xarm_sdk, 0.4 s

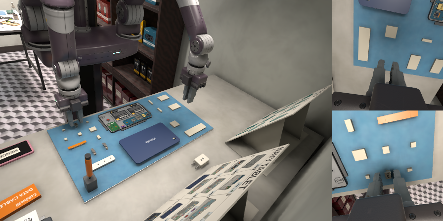R 316 -190 43, 0 0 -100, -1 -100 0, 24. L 514 201 135, 0 0 -100, -100 1 0, 14. Base. Camera 932 -361 578, -55 58 -60, 64 75 14
right.set_servo_cartesian([316.5, -190.0, 42.6, 180.0, 0.2, -0.6])
right.set_gripper_position(217)
left.set_servo_cartesian([513.9, 200.8, 134.9, -179.9, 0.1, -90.6])
left.set_gripper_position(128)
base.move(0.0, 0.0, 0.0)

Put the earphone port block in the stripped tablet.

right.set_servo_cartesian([317.5, -190.2, 31.4, 180.0, 0.1, -0.6])
left.set_servo_cartesian([514.3, 200.6, 134.6, -179.9, 0.1, -90.6])
base.move(0.0, -0.1, 0.0)
